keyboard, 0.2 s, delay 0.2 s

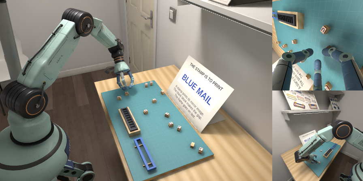R -78 678 945, 25 77 -59, 11 58 80, 25, tips 0 -20 147, 18 10 147, -17 10 147. Base. Camera 755, -2 60 80, 100 3 0

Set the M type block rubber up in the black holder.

> d1 i9 e2 l2 x1
